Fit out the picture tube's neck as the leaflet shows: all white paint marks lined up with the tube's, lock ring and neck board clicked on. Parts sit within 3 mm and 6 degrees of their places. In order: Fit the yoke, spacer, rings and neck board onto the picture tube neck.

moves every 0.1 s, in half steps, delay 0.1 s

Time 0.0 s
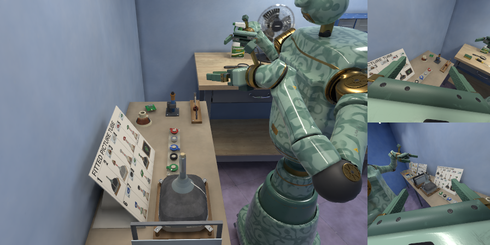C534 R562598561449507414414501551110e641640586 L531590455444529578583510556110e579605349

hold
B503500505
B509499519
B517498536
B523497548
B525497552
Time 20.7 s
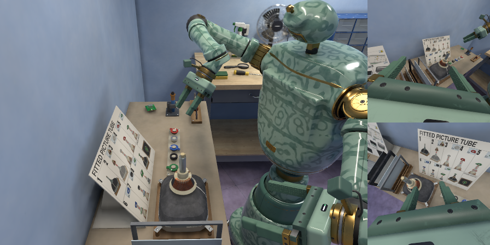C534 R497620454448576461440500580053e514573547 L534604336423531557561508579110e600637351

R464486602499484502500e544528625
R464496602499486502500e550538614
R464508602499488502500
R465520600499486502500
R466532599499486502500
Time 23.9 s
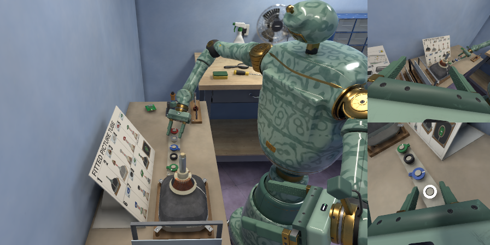C534 R486701516473569432407500537053e539613588 L534604336423531556561508579110e600637351

hold
hold
hold
R500500500500500500460
R500500500500500500460
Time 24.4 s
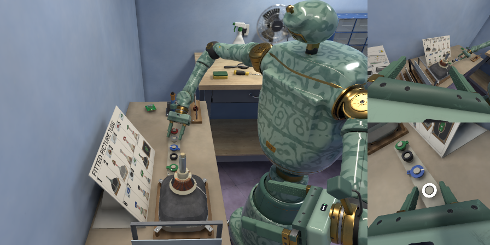C534 R486703516473569432407500537038e538614587 L534604336423531556561508579110e600637351

R500498500500500500462
hold
R503492499
R501480498
R501456491500496500500
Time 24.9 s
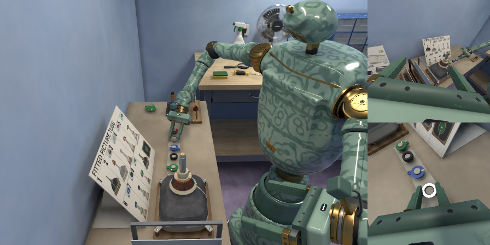C534 R486701516473569432407500537032e539613588 L534604336423531556561508579110e600637351

R503430479500490500500
R506414466500486500500
R508408451500482500500
R508410440500480500500
R508414432500480500500
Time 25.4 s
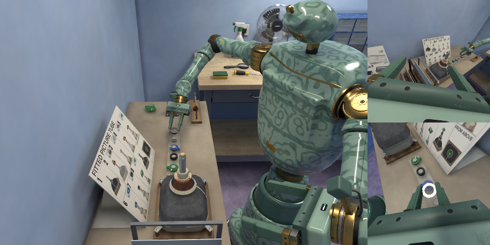C534 R487680506482569430403500525032e540605590 L534604336423531556561508579110e600637351

R509418426498480499500
R511422423498480499500
R512426418500480500500
R511430416500482500500
R510432413498482499500
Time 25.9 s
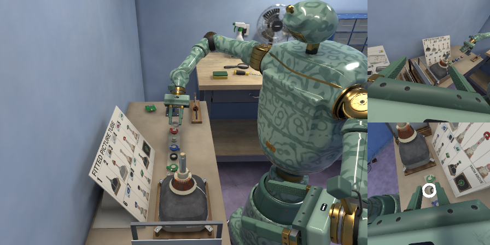C534 R490660486495569428400500507032e531600583 L534604336423531556561508579110e600637351

R511436411498480499500e449468446
R513440409499480502500
R514442408499480502500
R515446406500482500500
R513448405500482500500
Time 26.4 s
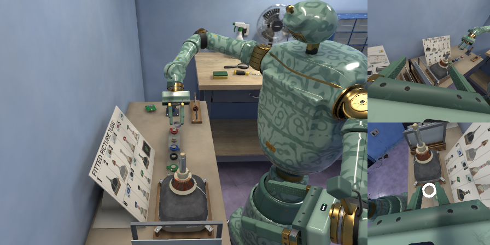C534 R494645462508569428401500489032e518593566 L534604336423531556561508579110e600637351

R513452405497482501500
R514456403497480501500
R513462401500480500500e469478404
R514466399500482500500
R514472396499482502500
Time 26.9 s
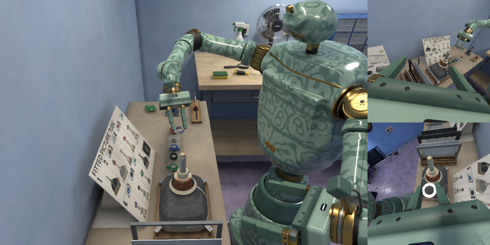C534 R497634436521569431404501471032e509587542 L534604336423531556561508579110e600637351

R513482398499482502500
R512496407499484502500
R510514422497490501500
R506524448498494499500
R504526474
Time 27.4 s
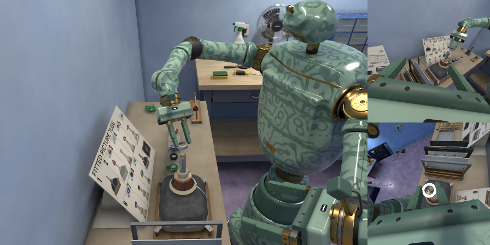C534 R500634413530569434409501459032e507591518 L534604335423531556561508579110e600637351

R500520493
hold
R501502503
hold
hold
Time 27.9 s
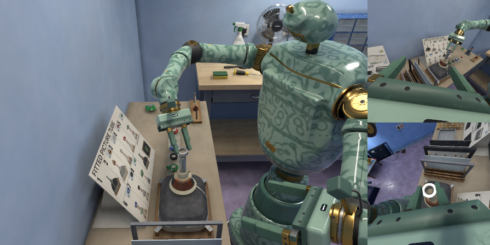C534 R500637412530569434409500459032e507592517 L534604336423531556561508579110e600637351

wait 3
R500506500501500503500
R500514500
R500518500
R500516500
R500514500
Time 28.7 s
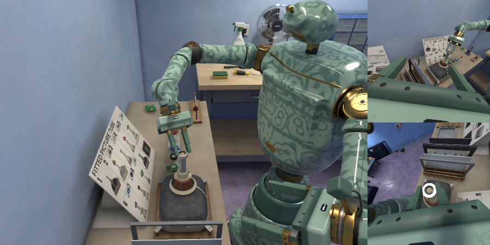C534 R500641412529569434409500459032e506594517 L534604336423531556561508579110e600637351

R502512501
hold
hold
hold
R502508501
R500520500
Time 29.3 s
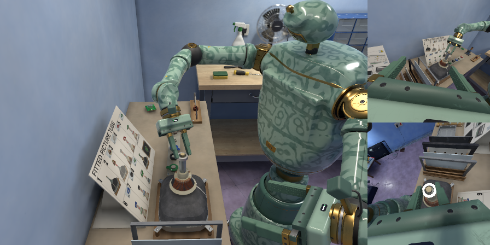C534 R500642412529569434409499459032e506595517 L534604336423531556561508579110e600637351

R500536500
R500546500
R501550503
R501544503
R502532501
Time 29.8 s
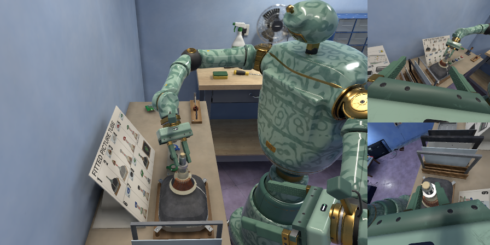C534 R500653412529569434409500459032e506602516 L534604336423531556561508579110e600637351

R502518501
R502508501
hold
hold
hold
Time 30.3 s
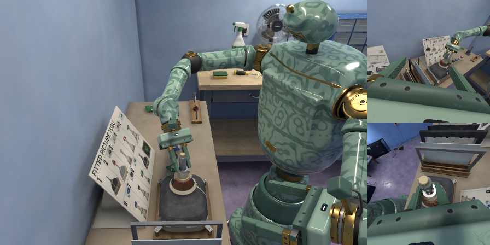C534 R500656412529569433409499459032e506603516 L534604336423531556561508579110e600637351

R499502502500500500523
hold
hold
hold
hold
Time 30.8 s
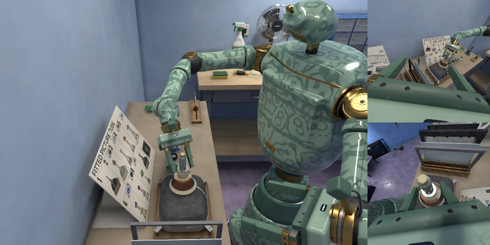C534 R499657412529569433409500459055e506604516 L534604336423531556561508579110e600637351

hold
R498490511
R494480525e498478522
R487472553e497472547
R481468577500502500500e497476571
R482476596503504499500
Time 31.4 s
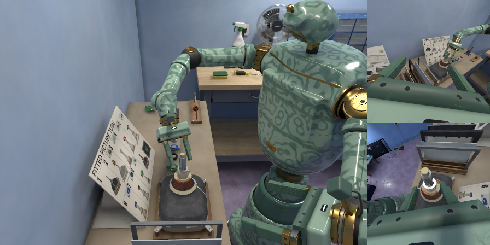C534 R497652422528569433408499460055e506599525 L534604335423531556561508579110e600637351

R484486605504508500500
R486496608504508500500
R490504610504508500500
R492512610504508500500
R491518609504508500500
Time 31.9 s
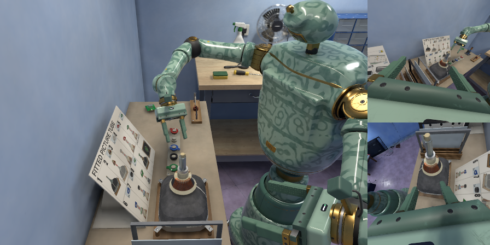C534 R493651450522571433405499467055e510597551 L534604336423531557561508579110e600637351

R491524609504508500500
R493528608504508500500
R496530607504508500500e545506576
R496532607504508500500e544506566
R494536606504508500500
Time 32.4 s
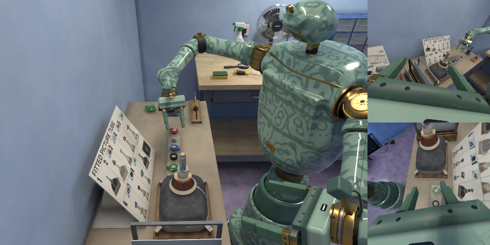C534 R491658478516573434403499475055e521599572 L534604336423531556561508579110e600637351

R494540604505508499500
R494542604505510499500
R495546602506510501500
R496550600506508501500
R495552597504508500500
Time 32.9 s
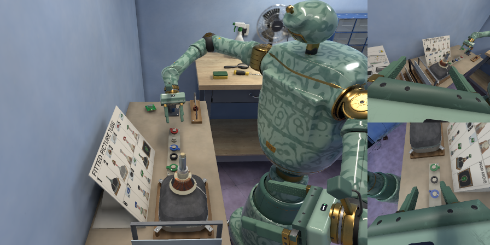C534 R489670505510576436401499483055e534603585 L534604336423531556561508579110e600637351

R494556595504508500500
R495560593504508500500
R495566586504508500500
R495572579504510500500
R496574561504508500500
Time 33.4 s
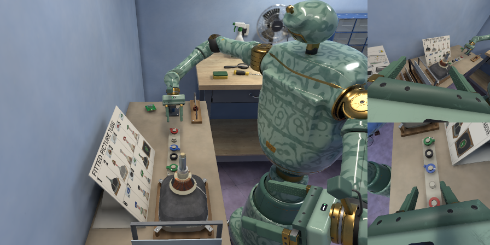C534 R487687528505578437400500491055e540606590 L534604336423531556561508579110e600637351

R498566538504504500500
R499548521e480510486
R499530509502502501500e486504489
R499514502
hold
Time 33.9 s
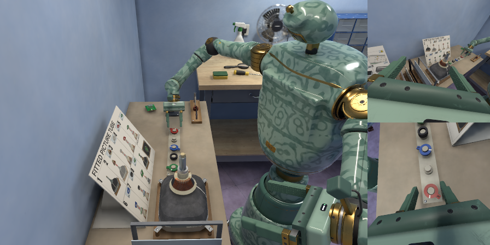C534 R487698533504579439400500494055e537609587 L534604336423531556561508579110e600637351

hold
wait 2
R500510500
R498522499
R498528499
R500526500
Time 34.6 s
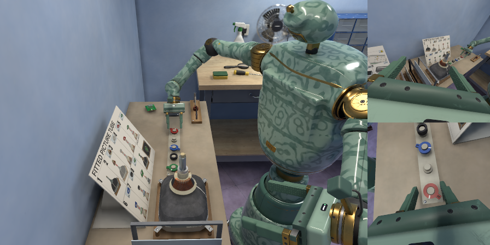C534 R486701533504579439400500494055e535610585 L534604336423531556561508579110e600637351

R500516500
hold
hold
hold
R502498501501500498460
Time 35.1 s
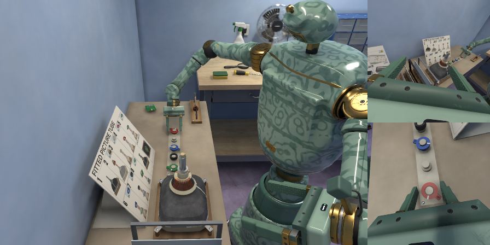C534 R486704533503579439400500494055e534611584 L534604336423531556561508579110e600637351

R502498501501500498460
R500500500500500500462
R500500500
R500492500
R501478498498502499500
R502454489498506499500
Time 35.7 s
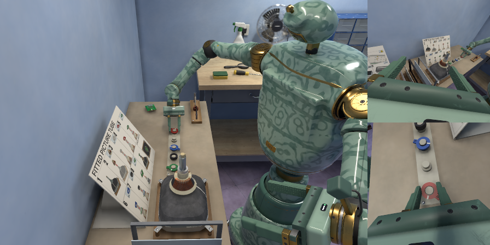C534 R486703533504579439400500494038e535610585 L534604336423531556561508579110e600637351

R501428475500514500500
R501412459500520500500
R503408445498524499500
R503410434498526499500
R503416425498528499500
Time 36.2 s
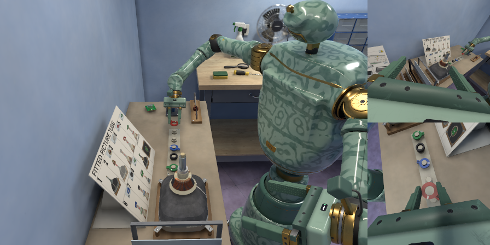C534 R487683523494579439401500510038e544605592 L534604336423531556561508579110e600637351

R504422420498528499500
R506426417498528499500
R506428413499528502500
R507432411499528502500
R506436408498528499500e449476465
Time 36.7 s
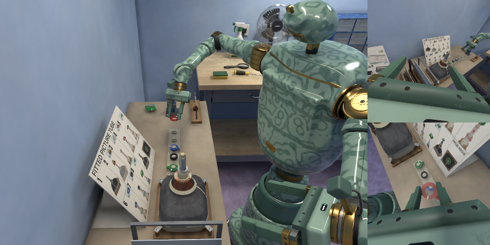C534 R488664502479579442406500534038e540602590 L534604336423531556561508579110e600637351

R507440406498528499500
R507442406500528500500
R507446406500528500500
R507448404499528502500
R510450401497528501500e433460406
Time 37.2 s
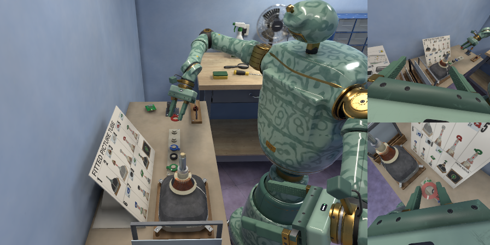C534 R490649478466579450417500556038e522594573 L534604336423531556561508579110e600637351

R510454401498526499500
R509456400500526500500
R510458398500528500500
R512462400499528502500
R513466398499526502500
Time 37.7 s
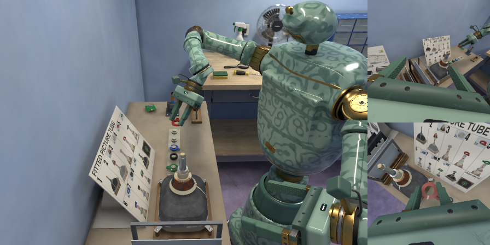C534 R492637451454579460434501575038e510583541 L534604336423531556561508579110e600637350

R513472398499526502500e495466364
R514478396500528500500e508466362
R514484396500526500500
R512498402499522502500
R510516417499516502500
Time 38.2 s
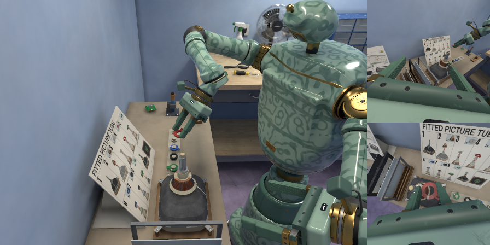C534 R496632424446579472454500589038e512577506 L534604336423531556561508579110e600637351

R506524443499510502500
R503524472
R501518494
R499510502
hold
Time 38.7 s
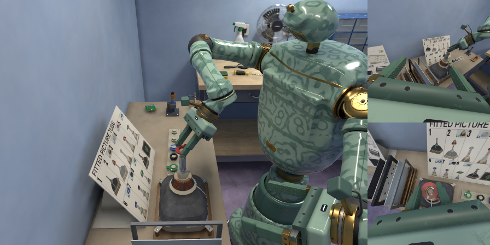C534 R497637413444579476460500592038e514581497 L534604336423531556561508579110e600637351

hold
R502498501
hold
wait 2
R502508501
R504518500
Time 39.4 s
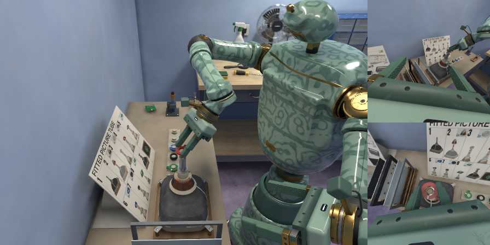C534 R497637413444579475460500592038e514581497 L534604335423531556561508579110e600637351

R504524500
R502522501
R502520501
R502516501
R502510501
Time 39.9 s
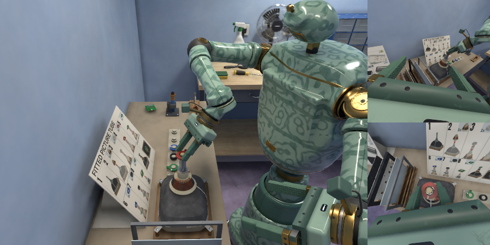C534 R497643413444579475460500592038e513584496 L534604336423531556561508579110e600637351

hold
hold
hold
R500512500
R500526500
R502544501
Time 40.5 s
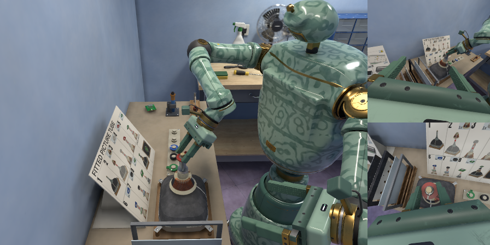C534 R497646413444579476460500592038e513586495 L534604336423531556561508579110e600637351

R502550501
R502542501
R502526501
hold
R502502501
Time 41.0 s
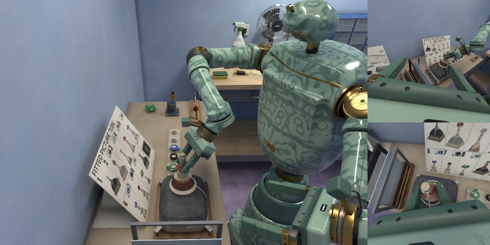C534 R497656413443579475460500592038e513592494 L534604336423531556561508579110e600637351

hold
hold
R502502501500500500517
hold
hold
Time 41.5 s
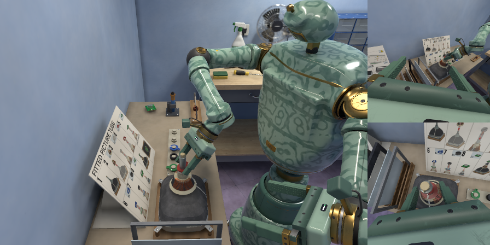C534 R497656413444579476460500592055e513592494 L534604336423531556561508579110e600637351

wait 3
R507488504
R513472510
R524450522500502500500
R530434535
R522432557501508498500
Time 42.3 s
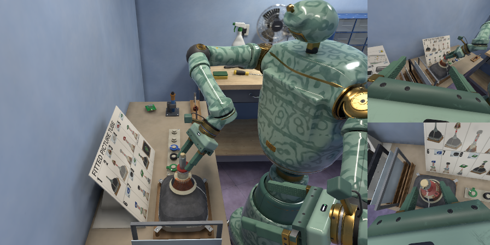C534 R501649416443579476461500592055e512585498 L534604335423531556561508579110e600637351

R505444580501516498500
R486478592500520500500
R470512596500520500500
R462542589503520499500
R462560582503520499500
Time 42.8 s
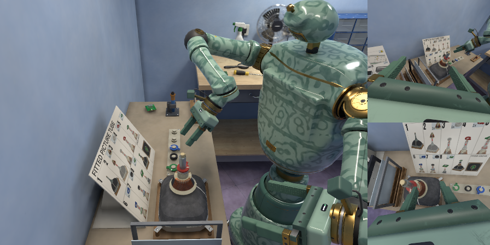C534 R498642438441579484474501597055e509580514 L534604336423531557561508579110e600637351

R466572573500520500500
R468580565500520500500
R472588558502520501500
R475592553502518501500
R479594546500518500500e494552506
